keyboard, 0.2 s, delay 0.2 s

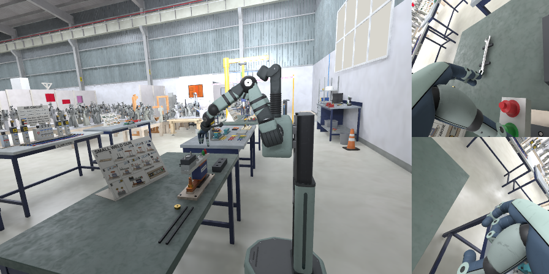R 101 204 1813, 0 100 0, -87 0 49, 26, tips 13 13 91, 13 66 91, 5 37 62, -8 34 55. L -26 298 1320, -1 100 1, 45 1 -89, 81, tips 13 11 103, 20 -89 104, 5 -89 105, -8 -34 55. Base. Camera 518, -1 19 98, 100 6 0

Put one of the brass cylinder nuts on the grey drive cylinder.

R> d1 r1 s1 L> d1 r1 s1 B 15 -4 -1.2
